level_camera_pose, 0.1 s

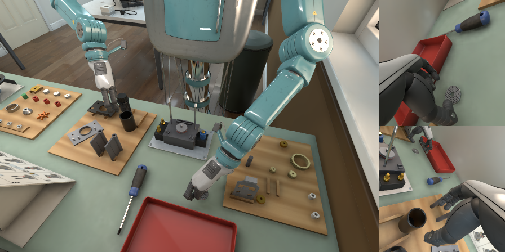R -255 423 496, 0 100 0, 25 0 -97, 62, tips 15 8 125, 21 85 126, 4 85 125. L 43 536 231, 0 100 0, 78 -1 63, 30, tips 16 -16 107, 16 -78 108, 6 -44 74. Base. Camera 567, 0 74 67, 100 -1 0
R436606374500600500525500403062t500500500i500500500m500500500 L511634308500600500578499563030t500500500i500500500m500500500 B500500500

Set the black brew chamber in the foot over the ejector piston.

L510639307500600501578499563030m500500501
